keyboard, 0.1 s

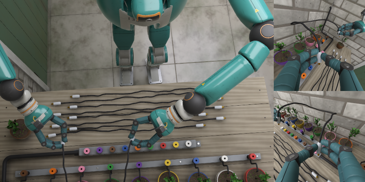R -253 999 102, 53 59 -60, -76 2 -65, 6, tips 0 -11 144, 12 12 146, -12 11 147. L -7 1000 111, -80 43 -42, -55 -27 79, 5, tips 0 11 144, 12 -10 146, -12 -11 146. Base. Camera 1221, 0 96 27, 100 0 0

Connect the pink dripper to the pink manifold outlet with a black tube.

R> d7 f12 s8 k4 e4 l2 x6 thumb 0 2 -2 index 0 -2 -2 middle 0 -1 -1 L> a21 f8 s2 k4 q2 j2 x5
